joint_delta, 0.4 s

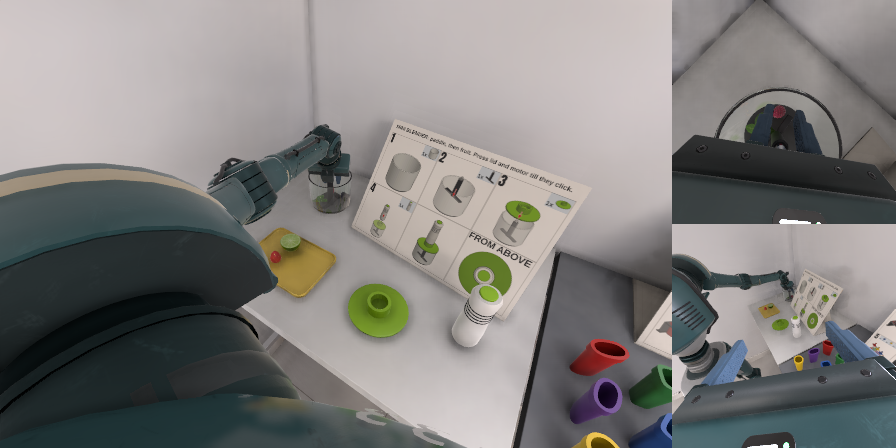R joints 55 100 -47 111 -13 69 -80, 357 -289 429, 18 94 -30, 98 -16 6, 110. L joints 51 46 -35 35 42 -53 -155, 588 633 63, 39 34 -85, 66 -76 0, 28. Torso joints 499. Base. Head 48 43. Camera 85 62 582, 49 54 -68, 74 -67 0

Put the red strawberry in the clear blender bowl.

R500501500501500500500500 L469583517674511397559517 B500500500
